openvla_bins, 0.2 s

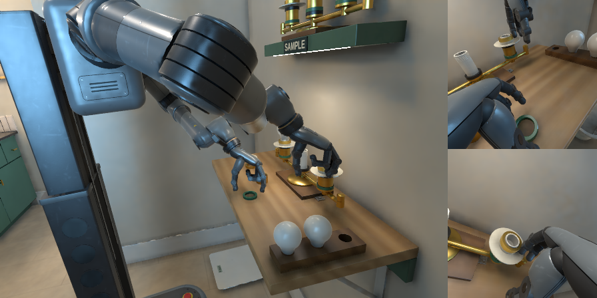R 242 59 673, 9 94 33, 99 -3 -16, 61, tips 16 8 123, 27 87 124, 6 85 125, -13 40 66. L 82 124 807, -2 100 -6, -98 -1 18, 47, tips 16 -3 123, 27 -89 125, 6 -44 75, -13 -40 66. Base. Camera 421, -9 -94 -33

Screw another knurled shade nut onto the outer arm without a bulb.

145 128 125 128 128 128 155 128 128 128 128 127 128 128 128 128 128 128 128 128 128 129 128 128 128 125 128 128 128 128 128 128 128 128 128 128 128 128 128 128 128
